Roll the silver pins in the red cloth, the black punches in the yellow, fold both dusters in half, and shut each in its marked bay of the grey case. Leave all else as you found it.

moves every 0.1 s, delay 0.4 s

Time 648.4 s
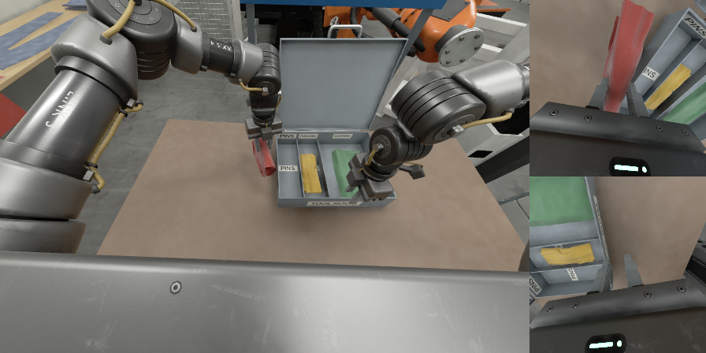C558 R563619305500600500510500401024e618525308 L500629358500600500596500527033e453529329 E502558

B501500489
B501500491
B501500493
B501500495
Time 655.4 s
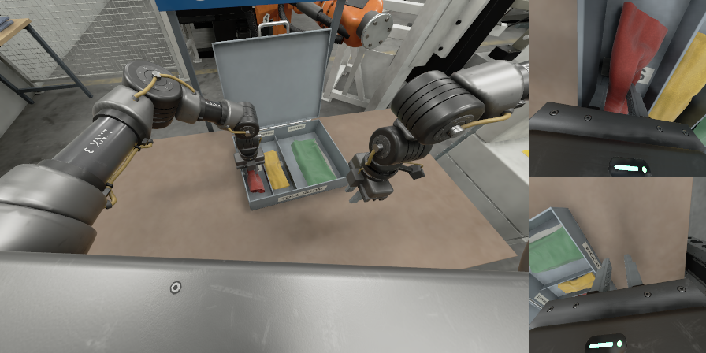C558 R563619305500600500510500401024e618525309 L486666355500600500596500527031e442559333 E502558

hold
hold
hold
hold
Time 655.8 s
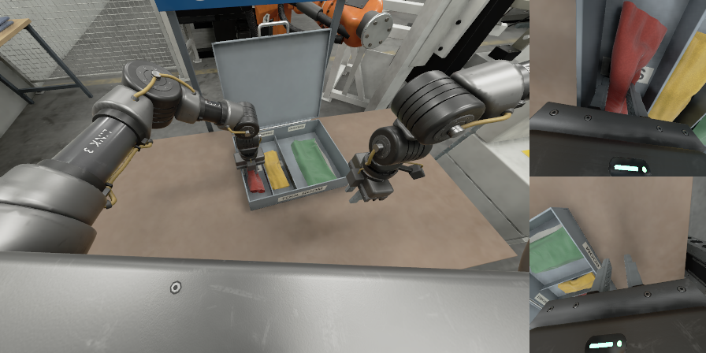C558 R563619305500600500510500401024e618525309 L486666355500600500596500527030e442559333 E502558

hold
hold
hold
hold
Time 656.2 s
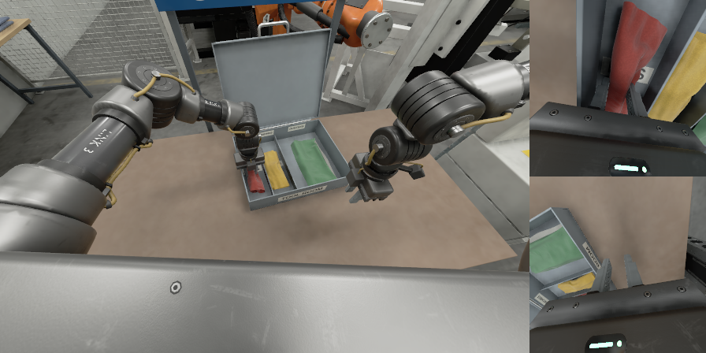C558 R563619305500600500510500401024e618525309 L486666355500600500596500527030e442558333 E502558

hold
hold
hold
hold
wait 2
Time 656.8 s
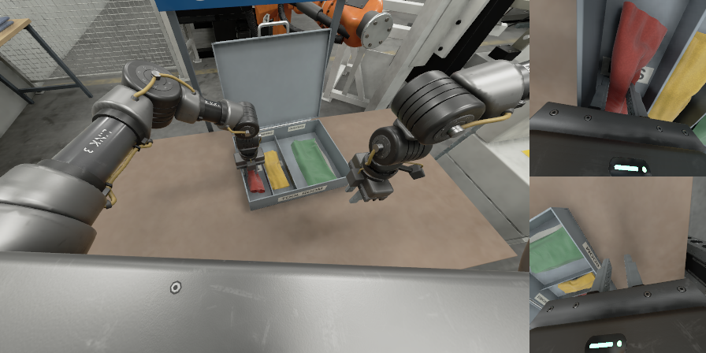C558 R563619305500600500510500401024e618525309 L486666355500600500596500527030e442558333 E502558

hold
hold
hold
hold
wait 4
